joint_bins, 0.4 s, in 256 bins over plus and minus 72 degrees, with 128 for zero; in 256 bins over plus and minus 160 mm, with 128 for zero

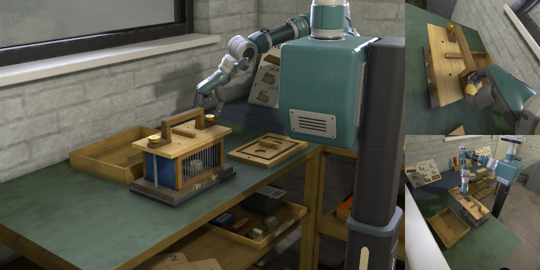R joints 123 68 -131 127 80 -40 22, 451 -158 1037, 0 0 -100, 76 65 -1, 22, tips 16 28 124, 24 64 125, 6 66 124, -10 43 56, -22 42 51. Torso joints 748. Base. Camera -317 1100 1486, 50 -80 -33, -85 -53 -1

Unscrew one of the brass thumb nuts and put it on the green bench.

128 128 128 128 128 128 129 20 128 128 128 128 128 128 128 128 128 128 128 128 128 128 128 128 128 128 128
